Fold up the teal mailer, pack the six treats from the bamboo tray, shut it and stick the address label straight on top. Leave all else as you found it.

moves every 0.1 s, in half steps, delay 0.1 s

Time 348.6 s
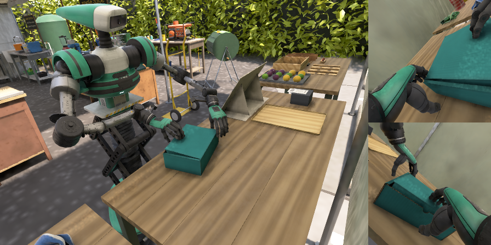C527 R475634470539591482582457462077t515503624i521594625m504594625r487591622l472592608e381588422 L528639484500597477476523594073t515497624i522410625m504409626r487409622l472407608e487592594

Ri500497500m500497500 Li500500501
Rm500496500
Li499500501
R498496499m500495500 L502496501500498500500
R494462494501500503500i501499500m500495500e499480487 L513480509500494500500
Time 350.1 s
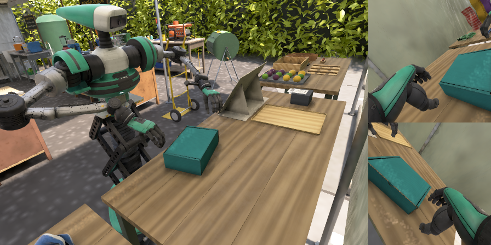C527 R454619437516599495596483478064t515508624i521586625m504587625r487587622l473589609e345558412 L523616504503586449463548579060t515490625i521415626m504414626r487413622l472412609e483561622

R471496464503492507500 L486496524486494500500e441554527
R472496467501492506500l500499500 L487494527486494500500e431562524
R458496462500486507500t500501500i500499500m500499500r500498500l500499500 L480496533482494502500t501499500i500501500m500501500r500502500l500501500e408580518
R436494452501478510500 L472490539474492502500t501490499i500506500m500504499e369604508
R420492451502470511500t501502500i500498500r500498500l500498500 L463488548469490503500t500497500i500503500r500503500l500503500e339612488
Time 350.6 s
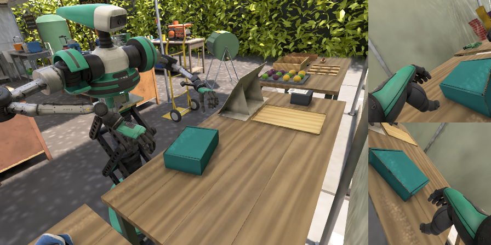C527 R442618426509600497599490490062t515508624i521585625m504585625r487585622l473587609e331552417 L518615512505576435458561567058t515489625i521417626m504416625r487415622l472413609e459581628

R411492457502466508500t501510500i500494500m500498500 L460488552466490501500t500492499i500505499m500504499e337596467
R408492465500464507500t500501500i500499500m500500501r500498500l500498500 L461490551466490501500t500501500i500501500m500501500l500502500e348572450
R409494470499464509500t500510499i500494500m500496500 L462490549464490503500m500501500r500502500l500502500e364552440
R411494471501462510500t500499500i500499500m500498500 L470492540472492503500
R411496471502462508500t500502500i500498500r500498500l500498500 L485498519486496503500
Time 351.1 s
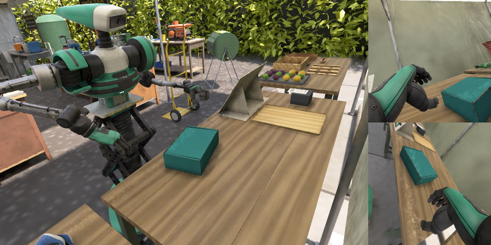C527 R420616417504600499598497519050t515516624i521579625m504582625r487583622l473585609e317546427 L509611524511555417451576543051t515486624i521420625m504419625r487418622l473417609e425598619

R428496478501468506500t500497500i500501500m500499500 L496500502
R463498490t500498500
hold
R499500502501498503500m500499500
hold
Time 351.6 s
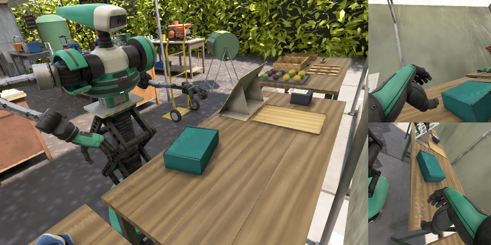C527 R408615413501600500593499536052t515514624i521580625m504581625r487581622l473583609e311544433 L508611526512552415450577540052t515486624i521420625m504419625r487419622l473417609e419599616

hold
hold
B500503500
B500508500
B500513500
B500517500
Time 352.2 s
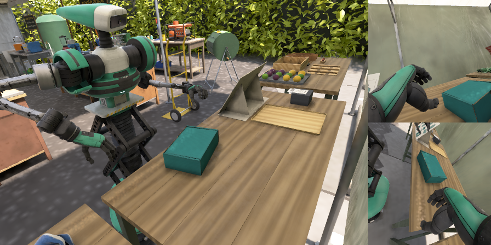C527 R409615415501600500593499536052t515514624i521580625m504580625r487581622l473583609e313544434 L509610527512552415451577541052t515486624i521420626m504419625r487419622l473417609e420599617

B500521500
B500524500
B500528500
B500533500
B500537500
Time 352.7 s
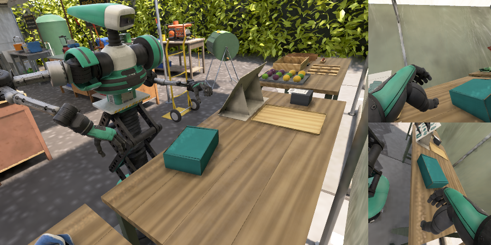C527 R417615425501600500593499536052t515514624i521580625m504580625r487581622l473583609e320544443 L517611537512552415451577541052t515486624i521420625m504419625r487419622l473417609e428599626

B500540500
B500543500
B500546500
B500549500
B500551500
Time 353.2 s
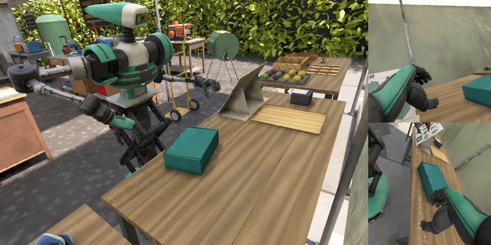C527 R432615443501600500593500536052t515514624i521580625m504580625r487581622l473583609e334544461 L532611556512552415450577541052t515486624i521420625m504419625r487419622l473417609e442599644

B500554500
B500556500
B500558500
B500559500
B500561500
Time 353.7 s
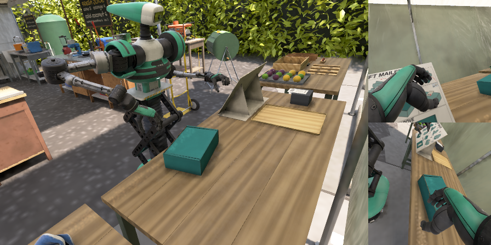C527 R451615467501600500593500536052t515514624i521580625m504580625r487581622l473583609e353544484 L551611579511552415450577540052t515486624i521420625m504419625r487419622l473417609e461599667

B500561500
B500562500
B500562500
B500562500
B500562500
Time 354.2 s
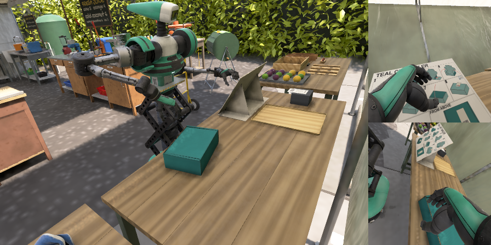C527 R472615494500600500593500536052t515514624i521580625m504580625r487581622l473583609e374544510 L573611606511552415450577540052t515486624i521420625m504419625r487419622l473417609e482599693

B500562500
B500560500
B500559500
B500558500
B500556500
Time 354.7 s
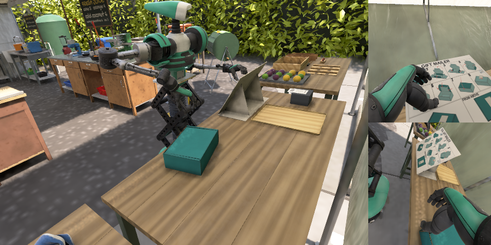C527 R493615519500600500593500536052t515514624i521580625m504580625r487581622l473583609e395544536 L593611631511552415450577540052t515486624i521420625m504419625r487419622l473417609e503599719

B500553500
B500551500
B500548500
B500546500
B500543500
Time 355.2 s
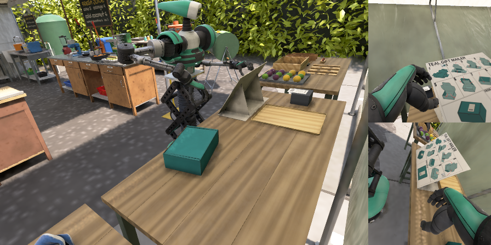C527 R511615541500600500593500536052t515514624i521580625m504580625r487581622l473583609e413544558 L611611653511552415450577540052t515486624i521420626m504419625r487419622l473417609e521599741

B500539500
B500535500
B500532500
B500528500
B500524500
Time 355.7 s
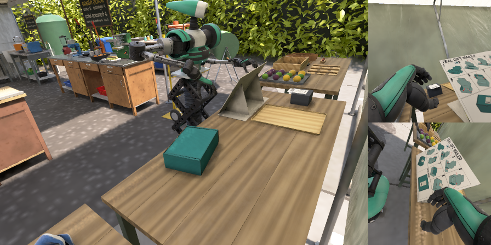C527 R524615557500600500593500536052t515514624i521580625m504580625r487581622l473583609e426544574 L624611669511552415450577540052t515486624i521420625m504419625r487419622l473417609e534599758

B500520500
B500516500
B500511500
B500507500
hold
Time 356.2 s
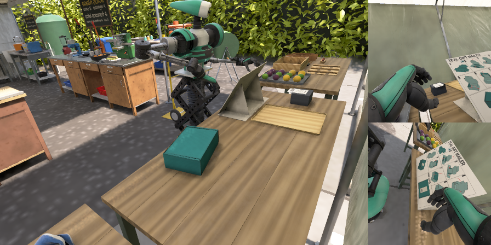C527 R529615564500600500593500536052t515514624i521580625m504580625r487581622l473583609e433544583 L630611676511552415450577540052t515486624i521420625m504419625r487419622l473417609e541599766

hold
hold
hold
hold
hold
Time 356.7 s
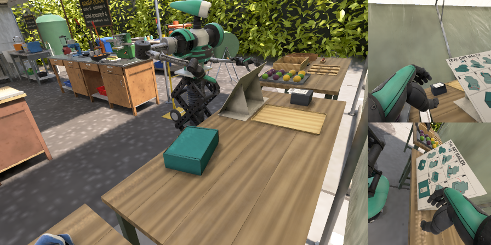C527 R529615564500600500593500536052t515514624i521580625m504580625r487581622l473583609e433544583 L629611676511552415450577540052t515486624i521420625m504419625r487419622l473417609e541599766

Lt500503501i501496501m500499501r500502500
Lt500511501i501488501m500492501r500516495l501507500
Lt500519500i502482500m501483501r501531479l504529493
Lt500521498i502483499m502479500r502537456l506542472
Li502489498m502483499r502522454l505532456
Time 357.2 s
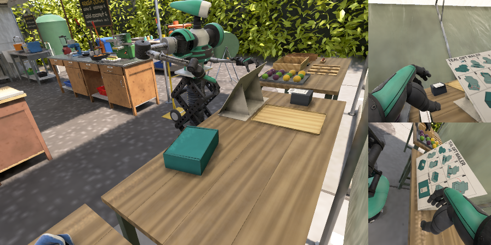C527 R529615564500600500593500536052t515514624i521580625m504580625r487581622l473583609e433544583 L629611676511552415450577540088t515505625i523401626m505403626r489453597l477449599e541599766

Lt500508498i501493498r501507470l502513464
Lt500503499
Ll500499493
Lr500500498
hold
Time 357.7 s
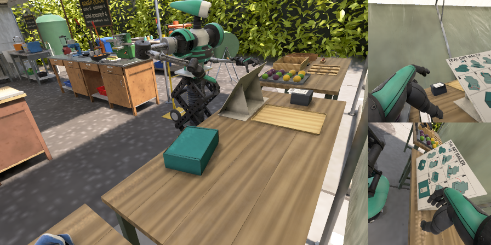C527 R529615564500600500593500536052t515514624i521580625m504580625r487581622l473583609e433544583 L629611676511552415450577540096t515512623i524394624m506394625r490460567l479461562e541599766

Ll500500499
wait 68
L512502479t500498501i500503501m500502500
L524504458t500495501i500505501m500503500
L530504452501498498500t500493502i500504501m500501500l501500499
L530504452t500487503i500506502m500504501r500500499l501500498
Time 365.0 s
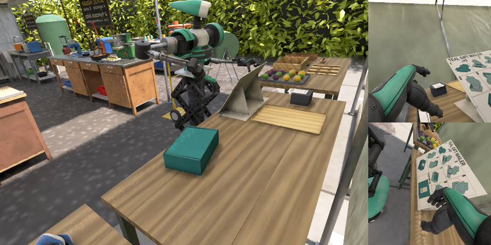C527 R529615564501600500593500536052t515514624i521580625m504580625r487581622l473583609e433544583 L633611670511552415451577541096t515509624i524398625m506396625r490460566l478461560e545601765

L528504451t500497500i500503500m500505500r501500500l501500500
L527504453503498499500t500498499i500504500m500505500e554510495
L527504453m500504500r500500501e554506495
L529504454t500497500i500503500m500505500e551508486
L530504452501498498500t500497500i500504500m500505500e548510482
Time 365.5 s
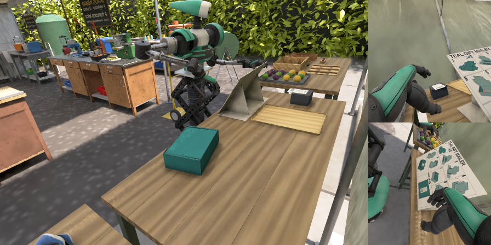C527 R529615564501600500593500536052t515514624i521580625m504580625r487581622l473583609e433544583 L640613657513553416451577541085t515502624i524403626m506402625r490460566l479461560e559605762

L527506453t500495500m500505500
L527506453i500503500m500505500
L529506454502498501500t500495500i500503500m500505500
L527506456i500503500m500504500
L527508456t500495500i500503500m500505500
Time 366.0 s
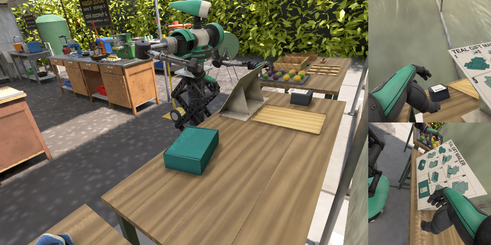C527 R529615564500600500593500536052t515514624i521580625m504580625r487581622l473583609e433544583 L648614643514554417450576541071t515495624i524409626m506410625r490460566l479461560e572608756

L527508456503498499500i500503500
L527510456t500496500i500503500m500505500
L526510457t500496500i500504500e540500469
L526512457501500503500t500496500m500505500e538500468
L528512459t500496500i500504500e535500463
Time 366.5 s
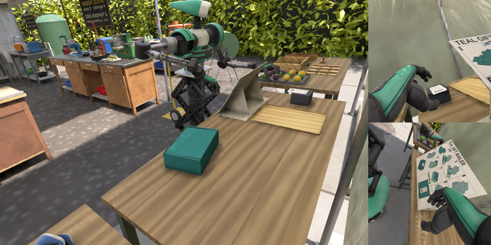C527 R529615564500600500593500536052t515514624i521580625m504580625r487581622l473583609e433544583 L656618630514555418449575542058t515489624i524415626m506418625r490460566l479461560e585609745

L528512459503500502500t500496500i500504500m500505500e530502460
L528512459t500496500i500504500e528502459
L528514459502498501500t500496500i500504500m500505500
L528514459502498501500t500496500i500505500
L526512462502500501500t500496500i500505500
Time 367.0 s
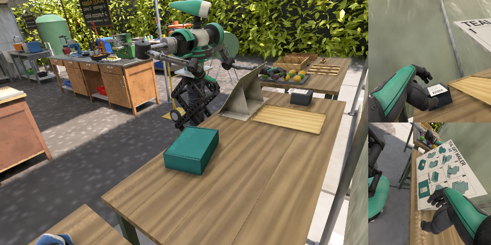C527 R529615564500600500593500536052t515514624i521580625m504580625r487581622l473583609e433544583 L663621619513556418448574543047t515484624i524420626m506424625r490460566l479461560e591610735

L516508477502500501500i500502500m500502500
Lt501488498i500506499m500507498r500500498l500500498
Lt500499500i500502500m501500500r500500499l500500499
Lt500502500i500501500r500500501
Lm500497501r500500501l500500501
